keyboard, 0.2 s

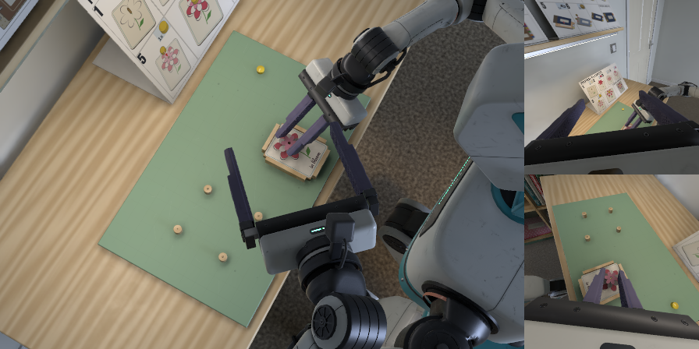R 69 1177 450, -50 81 -30, -52 0 85, 30. L 41 797 296, -23 38 90, 97 -2 26, 128. Camera 1235, 1 95 31, 100 -2 0

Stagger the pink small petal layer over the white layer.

R> f3 x3
